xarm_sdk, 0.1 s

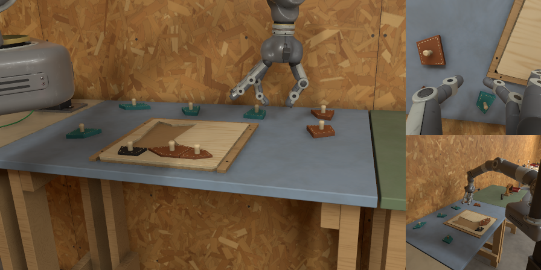R 777 179 85, -6 4 -100, -78 62 7, 43, tips 0 -34 176, 30 122 160, 0 32 178, -30 122 160. Base. Camera 0 -689 366, 49 81 -31, 84 -53 -5
arm.set_servo_cartesian([777.4, 178.9, 84.6, 175.7, -0.5, -128.2])
arm.set_gripper_position(239)
arm.move_thumb(0.0, -34.4, 175.6)
arm.move_index(30.3, 121.5, 159.8)
arm.move_middle(0.0, 31.6, 177.6)
arm.move_ring(-30.3, 121.5, 159.8)
base.move(0.0, 0.0, 0.0)

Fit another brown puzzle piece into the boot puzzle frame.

arm.set_servo_cartesian([785.5, 179.9, 83.4, 176.7, 0.1, -128.7])
arm.move_thumb(0.0, -34.6, 175.6)
arm.move_index(30.3, 125.9, 155.5)
arm.move_middle(0.0, 31.7, 177.5)
arm.move_ring(-30.3, 126.0, 155.5)
base.move(0.1, 0.0, 0.0)
